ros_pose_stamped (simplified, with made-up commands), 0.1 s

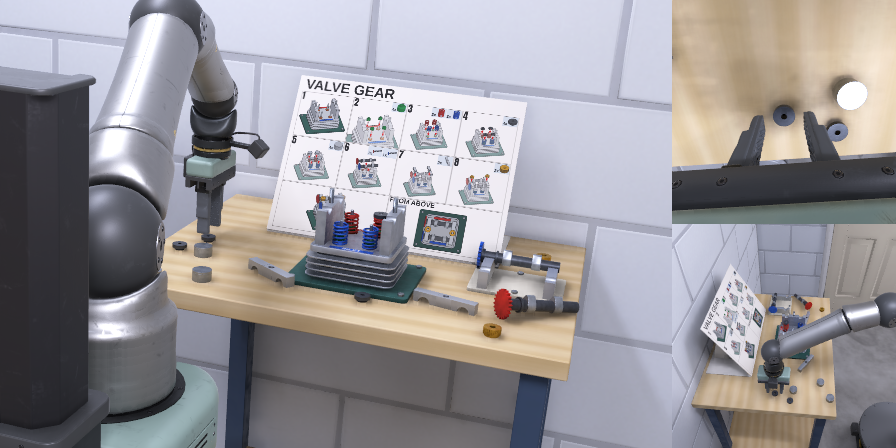R 691 160 34, 0 0 -100, -100 -1 0, 40. Camera -808 -461 545, 92 24 -29, 28 -96 8
pose: {position: {x: 0.6909, y: 0.1605, z: 0.0341}, orientation: {x: -0.710, y: 0.704, z: 0.001, w: 0.000}}
gripper: {position: 0.0396}

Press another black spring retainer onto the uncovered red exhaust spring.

pose: {position: {x: 0.6909, y: 0.1604, z: 0.0180}, orientation: {x: -0.711, y: 0.703, z: 0.002, w: 0.001}}
